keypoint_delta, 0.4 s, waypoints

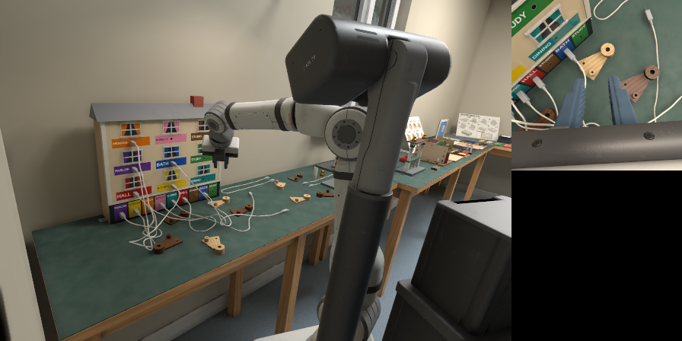R -94 293 898, -4 80 59, 100 1 5, 24. Base. Camera 1246, 3 32 95, 100 -9 0

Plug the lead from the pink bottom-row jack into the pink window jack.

R578529539559509497553509460 B500500500
